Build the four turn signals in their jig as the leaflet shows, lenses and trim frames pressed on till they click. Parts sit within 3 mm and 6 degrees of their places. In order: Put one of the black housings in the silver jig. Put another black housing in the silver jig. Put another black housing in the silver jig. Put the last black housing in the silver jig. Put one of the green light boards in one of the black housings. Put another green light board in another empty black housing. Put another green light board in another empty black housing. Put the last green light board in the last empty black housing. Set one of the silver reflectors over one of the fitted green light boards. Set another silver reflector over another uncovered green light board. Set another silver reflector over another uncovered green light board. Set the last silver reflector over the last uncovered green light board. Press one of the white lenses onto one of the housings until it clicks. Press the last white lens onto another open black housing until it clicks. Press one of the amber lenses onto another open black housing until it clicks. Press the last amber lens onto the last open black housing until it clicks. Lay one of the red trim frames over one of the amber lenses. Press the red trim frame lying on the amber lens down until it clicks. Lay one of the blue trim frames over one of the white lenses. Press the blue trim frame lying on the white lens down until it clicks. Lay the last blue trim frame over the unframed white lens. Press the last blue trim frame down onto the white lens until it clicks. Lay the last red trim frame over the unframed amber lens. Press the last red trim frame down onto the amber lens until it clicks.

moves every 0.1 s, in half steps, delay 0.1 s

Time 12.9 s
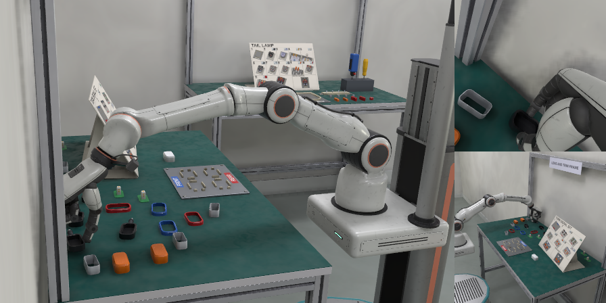C518 R420655548500600500411500454018t521539676i522595678m509562594r486558584l470558576e541581611

R557486575
R565492584500502500500m500502498r500502498l500501498
R567498590501504498500
R566498592
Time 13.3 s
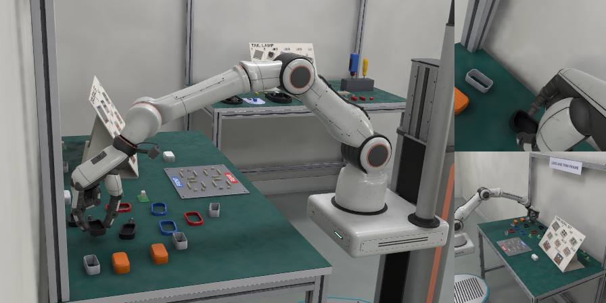C518 R431652563499600499410499455018t521539676i522595678m509563590r486559580l469559573e552562619

R566498592502502497500m500500499r499502499
R565498593502502497500
R562500594502502497500
R561500596501504498500
